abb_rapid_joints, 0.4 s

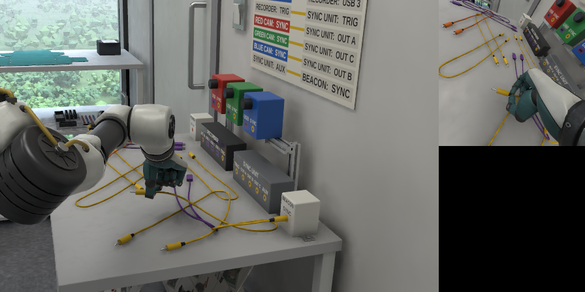R joints -16 49 116 46 -53 14, 389 -352 44, -2 15 -99, 99 15 0, 0, tips 17 38 106, 19 53 108, 6 45 63, -10 43 56, -22 42 51. Torso joints 378. Base. Camera -469 -888 494, 87 39 -31, 42 -91 3
MoveAbsJ [-16.1,49.1,116.4,46.3,-53.0,13.7], vmax, fine, tool0;
g_MoveTo 0.0;
Set_thumb [16.7,37.5,105.8];
Set_index [18.9,52.9,107.9];
Set_middle [6.3,45.2,62.5];
Set_ring [-10.1,42.6,55.9];
Set_little [-21.9,41.9,50.9];
Set_torso [377.6];
Set_base [0.0,0.0,0.0];

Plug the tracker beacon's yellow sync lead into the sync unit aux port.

MoveAbsJ [-14.5,47.0,121.8,23.4,-61.9,50.3], vmax, fine, tool0;
Set_thumb [18.7,44.5,102.8];
Set_index [20.6,45.6,103.5];
Set_middle [6.3,44.7,62.9];
Set_ring [-10.2,42.9,55.5];
Set_little [-21.2,41.1,51.6];
Set_base [0.1,0.0,0.0];
